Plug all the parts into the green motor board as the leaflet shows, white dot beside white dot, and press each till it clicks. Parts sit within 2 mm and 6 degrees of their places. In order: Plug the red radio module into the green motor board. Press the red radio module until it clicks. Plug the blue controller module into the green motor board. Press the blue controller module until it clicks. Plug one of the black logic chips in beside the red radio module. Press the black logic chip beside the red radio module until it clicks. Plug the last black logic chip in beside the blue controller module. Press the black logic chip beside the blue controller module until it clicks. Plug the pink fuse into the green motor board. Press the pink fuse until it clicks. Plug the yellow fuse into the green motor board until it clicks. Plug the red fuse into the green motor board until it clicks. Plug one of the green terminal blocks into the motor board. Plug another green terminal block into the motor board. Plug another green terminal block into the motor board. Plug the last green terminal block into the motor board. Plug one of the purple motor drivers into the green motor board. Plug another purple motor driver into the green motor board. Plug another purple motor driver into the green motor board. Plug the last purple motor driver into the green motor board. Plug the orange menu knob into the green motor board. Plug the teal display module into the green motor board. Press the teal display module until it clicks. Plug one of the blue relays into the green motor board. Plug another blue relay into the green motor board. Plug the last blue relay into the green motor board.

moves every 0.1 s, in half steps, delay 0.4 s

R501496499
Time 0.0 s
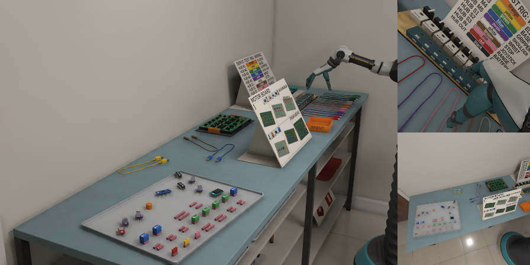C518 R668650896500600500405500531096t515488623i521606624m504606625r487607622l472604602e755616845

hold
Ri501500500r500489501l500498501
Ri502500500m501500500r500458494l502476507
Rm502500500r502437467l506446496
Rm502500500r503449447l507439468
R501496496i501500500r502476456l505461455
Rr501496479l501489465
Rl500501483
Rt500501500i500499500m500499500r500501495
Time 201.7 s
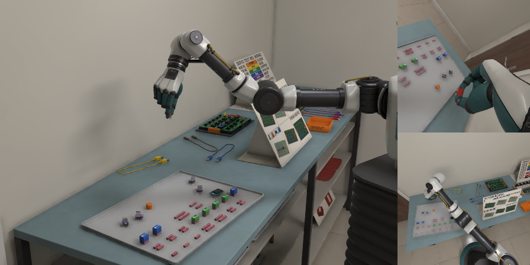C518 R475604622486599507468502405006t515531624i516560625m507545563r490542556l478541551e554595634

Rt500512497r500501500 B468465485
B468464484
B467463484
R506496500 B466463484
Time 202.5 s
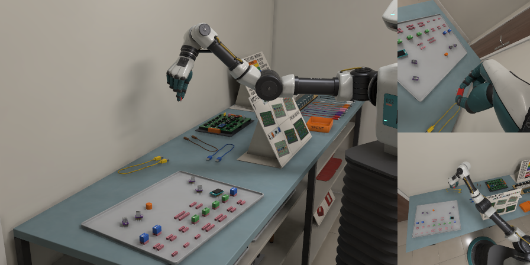C518 R483604677486599508460502408006t514531624i516560625m507545563r490543556l478541551e564595681

B464460482
B465461483
B465461483
B464461483
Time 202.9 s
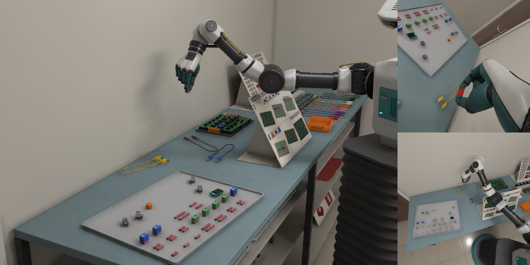C518 R491604708487599509456502410006t514531624i516560625m507545563r490543556l478541551e571595709

B465462483
B466463484
Rt502512497 B467464484
B468464485
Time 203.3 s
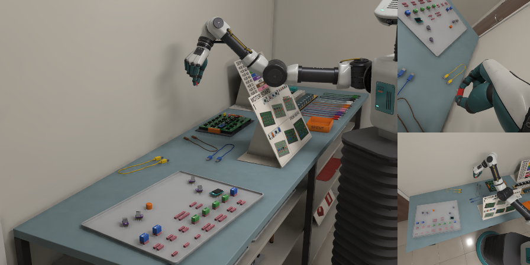C518 R499604739487599510451502413006t514531624i516560625m507545563r490543556l478541551e580595736

B469466485
B470467486
B471469486
B474471487
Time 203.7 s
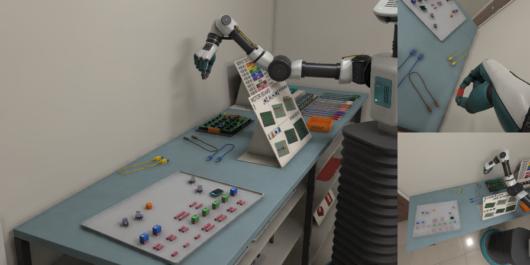C518 R509604767488599510447502415006t514531624i516560625m507545563r490543556l478541551e589595760

B475472488
B477474489
B478476490
B481479491
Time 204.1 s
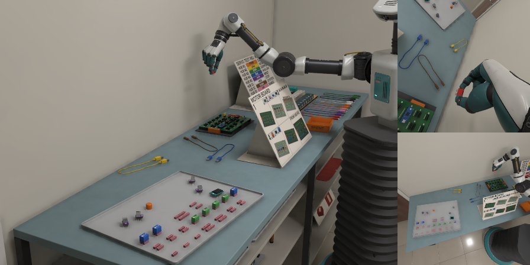C518 R519604791488599511444502417006t515531624i516560625m507545563r490543556l478541551e598595781

B483481492
B485483492
B487485493
B489487495
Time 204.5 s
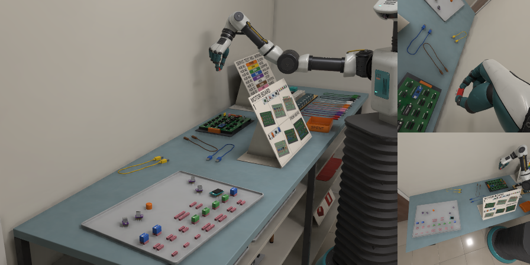C518 R526604809488599511441502419006t515531624i516560625m507545563r490543556l478541551e605595796

B492490496
Rt502512496i501490497 B494493497
B496496498
hold
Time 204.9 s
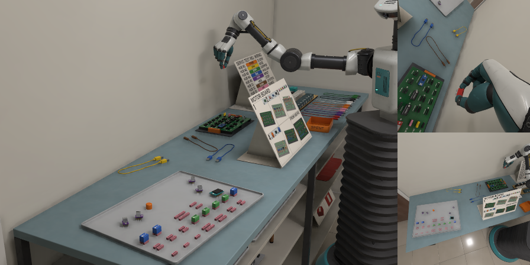C518 R531604820489599511440502420006t515531624i516560625m507545563r490543556l478541551e610595806

hold
hold
hold
hold
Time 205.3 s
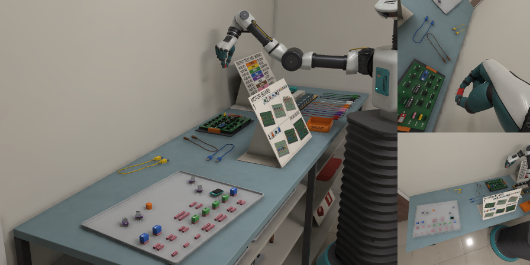C518 R533604824489599511439502421006t515532624i515561626m507545563r490543556l478541551e612595809

hold
hold
hold
R500520508502498504500
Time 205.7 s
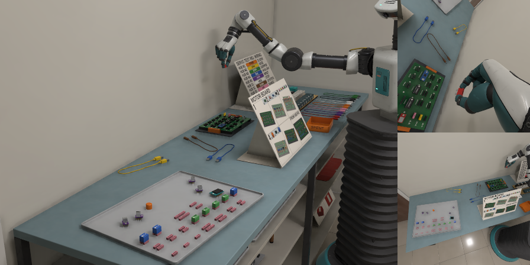C518 R533604824489599511439502421006t515532624i515561626m507545563r490543556l478541551e612595809

R497546519503496508500
R493574531505496513500
R490586537505494515500
R493596540508494518500
R496602540509492519500
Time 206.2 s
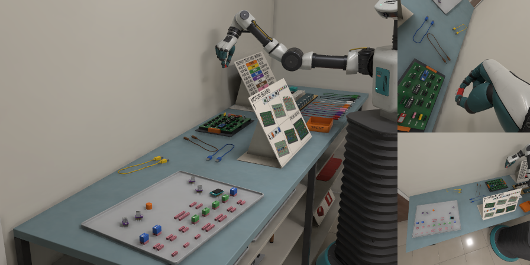C518 R532608825487598512440502420006t515532624i515561626m507545563r490543556l478541551e613598811

R500602538511492521500
R502602537511492521500
R506604535511492521500
R507604534511492521500
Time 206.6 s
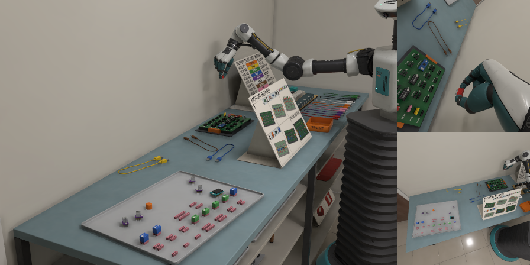C518 R530626833476596516443500418006t515532624i515561626m507545563r490543556l478541551e619613819

R509600529511492518500
R510590522511494515500
R509570514508498510500
R507550507503500506500
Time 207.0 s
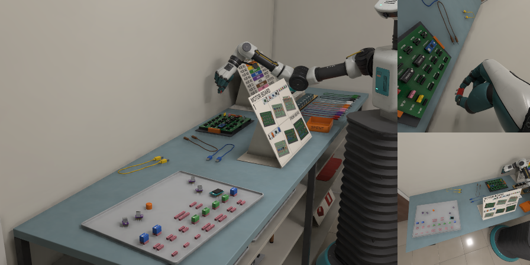C518 R529644840464591521448499415006t515532624i515561626m507545563r490543556l478541551e630625829

R504526501
hold
Rt500511497i502488497
hold
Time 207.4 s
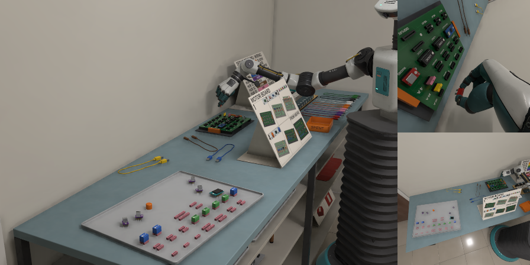C518 R530660844456586525450499413006t515532624i515561626m507545563r490543556l478541551e637631832

hold
R503504500
R503512500
R503516500
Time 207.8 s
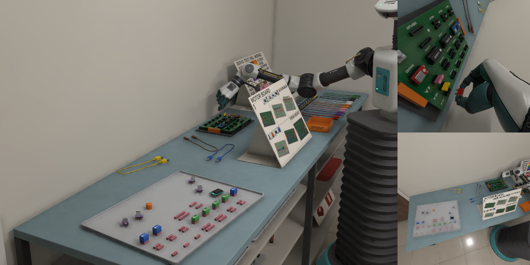C518 R530663844455586525450499413006t515532624i515561626m507545563r490543556l478541551e637631832

R503512500
R504508498
R504506498
R503504497
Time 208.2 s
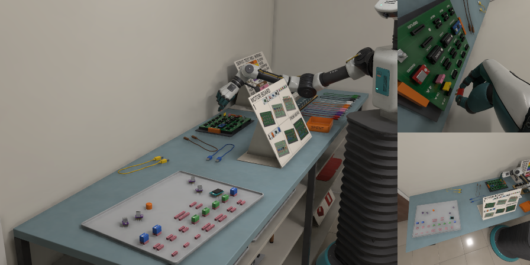C518 R530665845455586525450499413006t514532624i516561626m507545563r490543556l478541551e637632832

hold
R501500499
R504500498
R504500498
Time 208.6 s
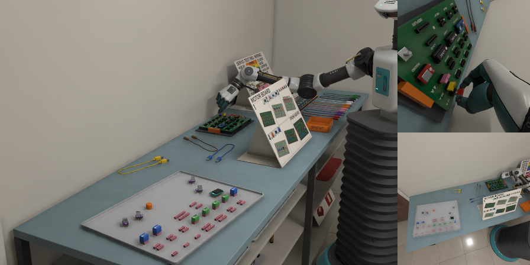C518 R530667845455586525450499413006t514532624i516561626m507545563r490543556l478541551e637633831

hold
hold
Rt504519494i503480492m500500501l500500501
Rt505529488i505471486
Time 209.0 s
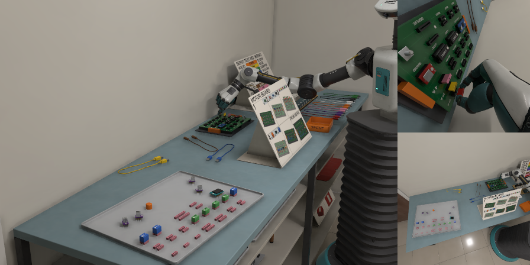C518 R530668844455586525450499413006t514532624i516561626m507545563r490543556l478541551e637633831

R503498500t505531486i506469484
R503502500t505533485i506468484
R503504500l500500499
R503506500m500500499
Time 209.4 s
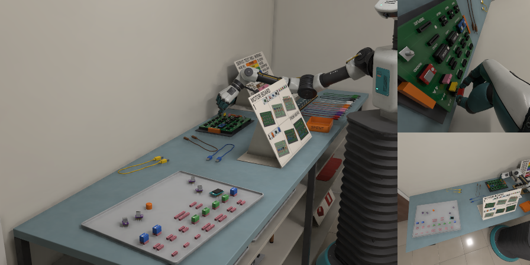C518 R530668845455586525450499413005t514532624i515560626m507545563r490543556l478541551e637633831

R504508501t507532486
R503512500
R503514500501500499500t507530487i505470485
R503514500
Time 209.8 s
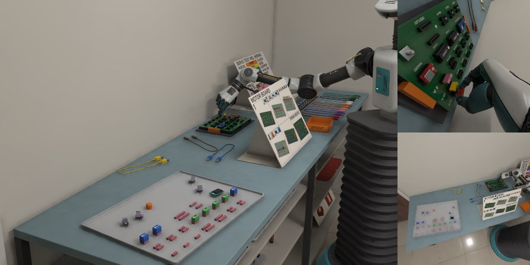C518 R530668845455586525450499413004t513533624i516560626m507545563r490543556l478541551e637633831

R504514501t507529488i505471487
hold
hold
R503510500
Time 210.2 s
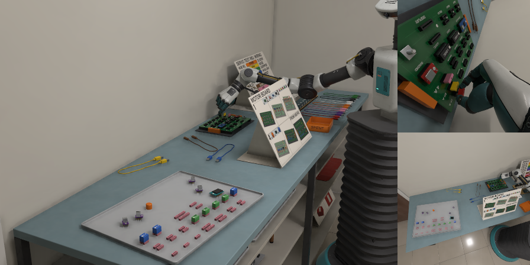C518 R530669845455586525450499413004t513533624i516560626m507545562r490543556l478541551e637633830

Rt507527489i506472487
Rt505521493i504478492
R504504498t501507498i501492498
R504500498t499499500i500501500
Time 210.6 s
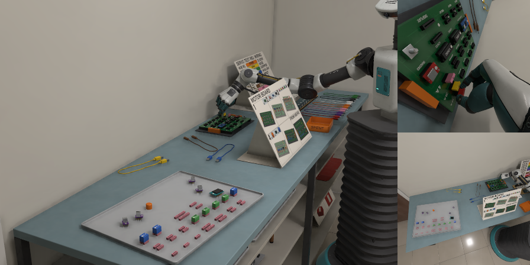C518 R530670845455586525450499413004t514533624i515561626m507545562r490543556l478541551e637633830

Rt499497500i499503500
R503496500t500495500i499504500
R504490498t501494500i500505499m500499505r500499502l501499504
R503480497t501497500m500499504r500498506l501499503
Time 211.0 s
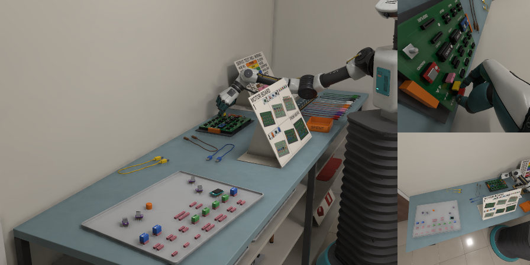C518 R530670845455586525450499413005t514533624i515561626m507545562r490543556l478541551e637633830

R504472498i500501499m500499507r500499504l501498506
R504466498l500499503
R504460498i500499500r500500502l500500503
R503462497m500500502l500500502
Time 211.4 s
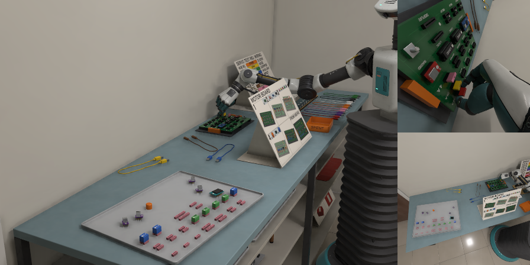C518 R530670845455586525450500413013t514527624i515566626m507544565r490542557l478541553e637633831

R501472499m500500502r500500502
Rr500500502l501500502
Rm499500502r500500502
Rm499500502r500500502l501500501
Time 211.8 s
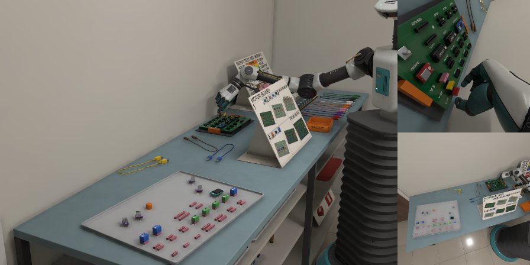C518 R530664845455586525450500413013t514527624i515567625m507543570r490541562l478540557e637631832

Rm500500502
R504484496499500499500t501502500i500497500m500501502r500499501
R505462494496504496500t502511498i502488497m500501499r500499499l500500499
R505436491490510491500t501504499i501495499m500501500r500499501l500499500
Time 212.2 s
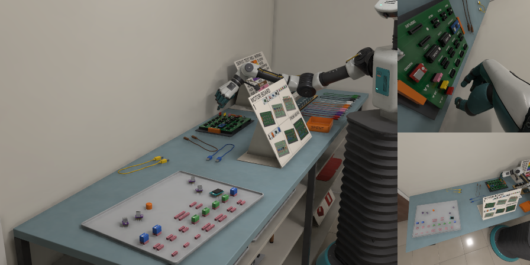C518 R530662845455586525450500413013t514527624i515567625m506543573r490541565l479539559e636631832

R505420488485518484500t501513496i501488496m500500498r500500498l500500498
R505412486483524480500t500499501i499501501m500500501r500500501l500500501
R506412484482528478500t500506499i500495499m500500498r500501498l500501498
R506410484480530477500t499492503i498509503m500500502r500500502l500500501
R508414485482530478500i499507502
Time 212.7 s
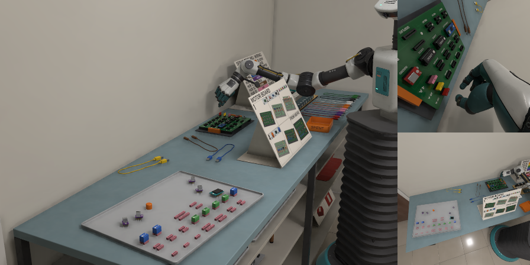C518 R530655844460589523447498415003t516534623i517559624m506544573r490540565l479539559e634627831

R506414484483532480500
R506416481483534480500
R505414480484534482500
R503412476486534482500t500499500
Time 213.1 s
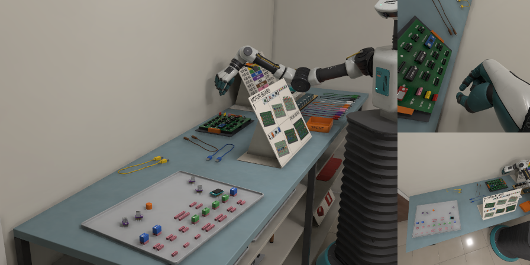C518 R531639841477596517432497427002t515535623i516560625m506544573r490540565l478539558e626620826

R501412472488536484500
R501408466491536483500
R500410465494534486500
R500416465497530489500
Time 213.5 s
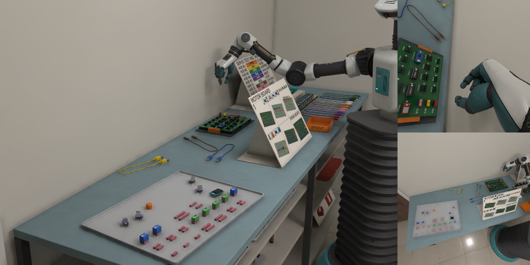C518 R532624838492599509417499444009t515530625i515563626m506544574r490540566l478539559e618610819

R500438473498522493500
R502464483
hold
hold
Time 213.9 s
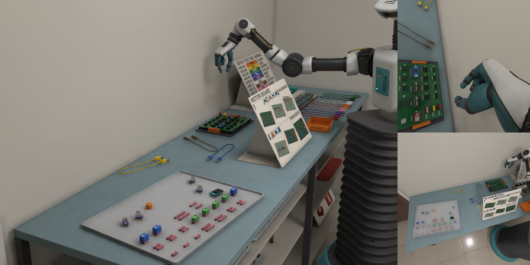C518 R532608832504600503407505464009t515529624i515564626m506544574r490540566l478539559e612597810

hold
R504498498
hold
hold
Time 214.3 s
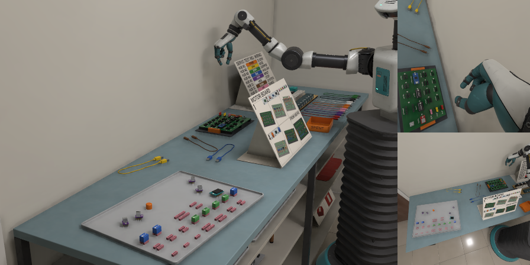C518 R532602829507600503405507471009t515529624i515564626m506544574r490540566l478539559e611593807

R504498498
hold
hold
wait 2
B503503502
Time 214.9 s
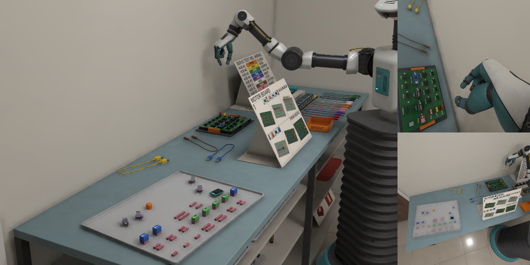C518 R532602829507600503405507470009t515529624i515564626m506544574r490540566l478539559e611594807

B508509506
B514515510
B520521514
B525528518
B530533522
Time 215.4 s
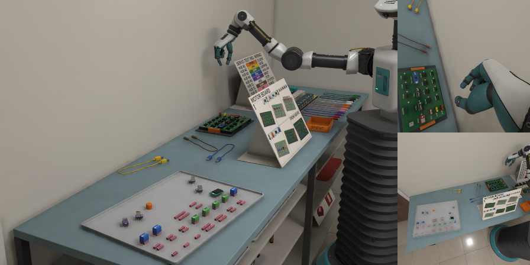C518 R531602827506600502405507470009t515529624i515564626m506544574r490540566l478539559e609594804

B534538525
B539543528
B542547530
B544550533
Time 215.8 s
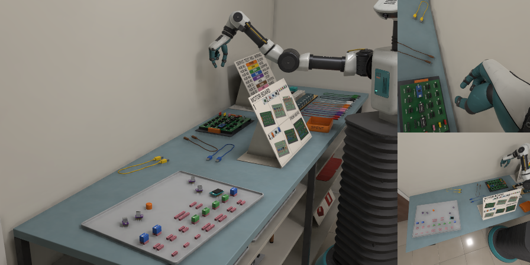C518 R521602808506600503406507466009t515529624i515564626m506544574r490540566l478539559e600594786

B546552535
B547554535
B548555535
B548555536
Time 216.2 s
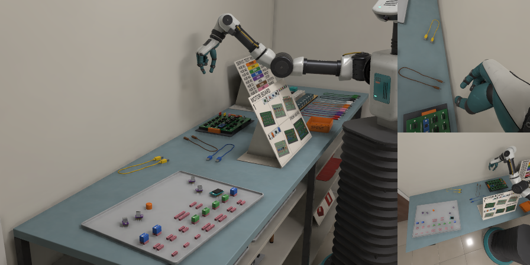C518 R504602764506600503410507457009t515529624i515564626m506544574r490540566l478539559e585594753

B547553535
B547552534
B544550533
B541547531
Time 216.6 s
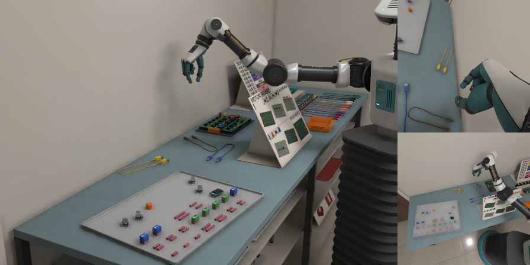C518 R492602721506600504414507449009t515529624i515564626m506544574r490540566l478539559e573594713

B538543528
B534537525
B530533522
B525527518
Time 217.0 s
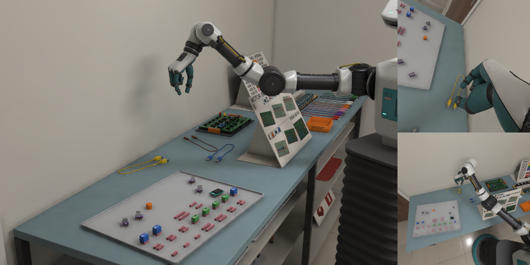C518 R482602673505600505420507441009t515529624i515564626m506544574r490540566l478539559e564594674

B518520513
B513515510
B507508506
hold
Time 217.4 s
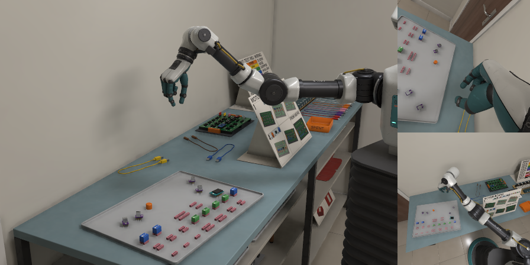C518 R479602639505600505424507435009t515529624i515564626m506544574r490540566l478539559e560594648

hold
hold
hold
hold
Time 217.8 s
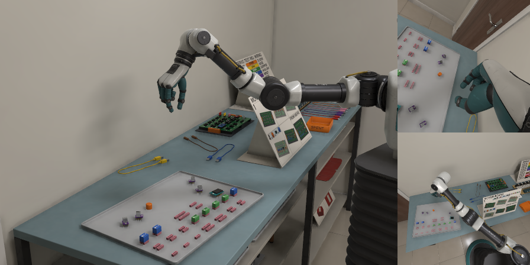C518 R479602627505600505426507433009t515529624i515564626m506544574r490540566l478539559e560594640

R506508484503510500500
R504522474506520497500
R507540460507530495500
R506548452508536494500
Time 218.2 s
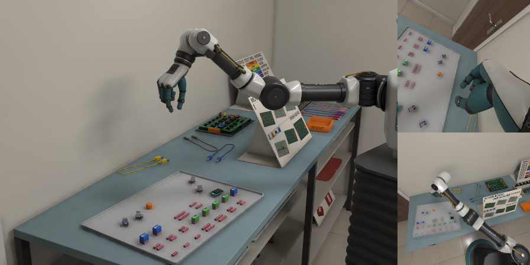C518 R478602628505600505426507433009t515529624i515564626m506544574r490540566l478539559e560594640

R512554448508540497500
R514556445507542498500
R517558448506542500500
R519560450504542498500
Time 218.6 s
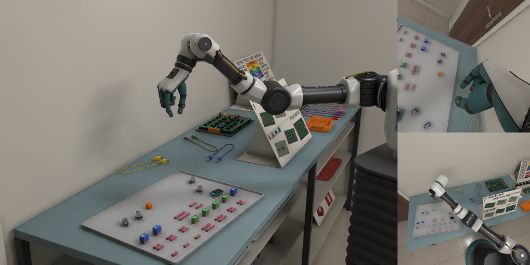C518 R479608622508599507417511445009t515529624i515564626m506544574r490540566l478539559e561600635

R523562451503542500500
R526564453503542500500
R529564453503542503500
R530564457502542504500
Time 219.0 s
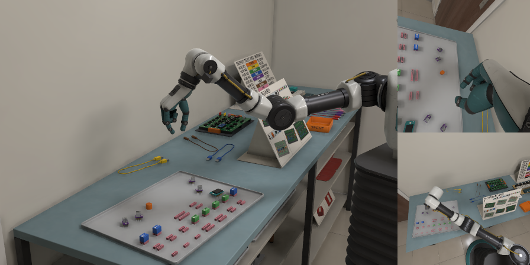C518 R481619612512599509406514470009t515529624i515564626m506544574r490540566l478539559e564611627

R532562459500542506500
R535564461500542506500
R536564463499542507500
R541566464500542508500
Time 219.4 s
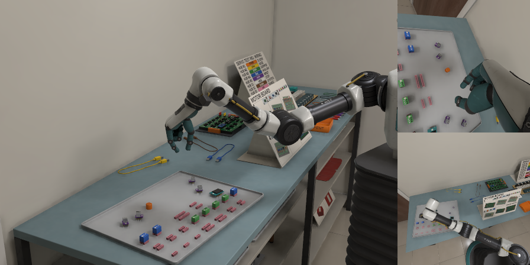C518 R485632603513599507401514498009t515529624i515564626m506544574r490540566l478539559e570622620

R541566467499542510500
R542564468499540510500
R543562474499538510500
R543560477501534511500
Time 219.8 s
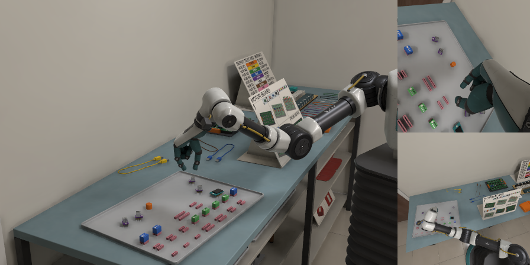C518 R491645596511599503404510525009t515529624i515564626m506544574r490540566l478539559e577632615

R535554483500526508500
R525546487500518506500
R514528494500510503500
hold
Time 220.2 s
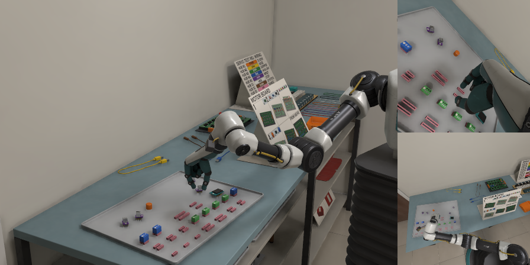C518 R498658590504600500413504549009t515529624i515564626m506544574r490540566l478539559e586640611

hold
hold
hold
hold
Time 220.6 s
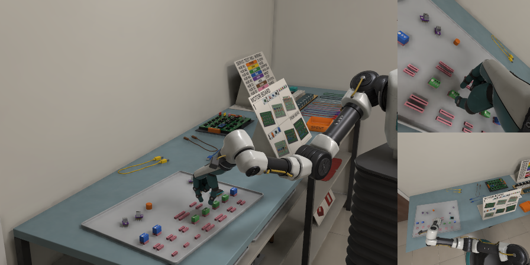C518 R502666588500600500419500559009t515529624i515564626m506544574r490540566l478539559e589644610

R500494500
hold
hold
R503496500
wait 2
R504512501501502501500
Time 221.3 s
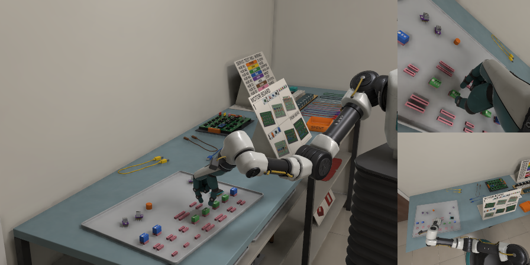C518 R502666588501600500419500559009t515529624i515564626m506544574r490540566l478539559e589643610

R506526503
R506532503
R504524501499500501500
R503516500
R503512500
hold
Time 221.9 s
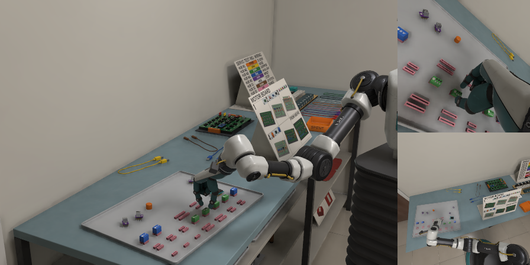C518 R502670588500600501419500559009t515529624i515564626m506544574r490540566l478539559e590645610

hold
R503496500
hold
hold
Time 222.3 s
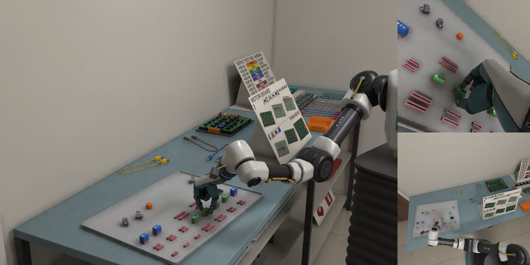C518 R502673588500600500420500559009t515529624i515564626m506544574r490540566l478539559e591646611

Rt500506500i500495500
hold
Ri500494500
Rt500501500i500497500
Rt500506498i501493498m500500499r500500499
Rt501511496i502488495m500500497r500500497l501500498
Rt502515495i503485494
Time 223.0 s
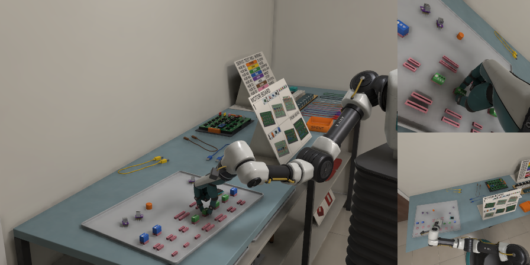C518 R502673588500600500419500559003t515533625i515560626m506544574r490540566l478539559e591646611

Rm500500497r500500497l501501497
R503494500m500500497r500500497
R503490500m500500497r500500497l501500498
R503484500m500500497r500500497l500500498
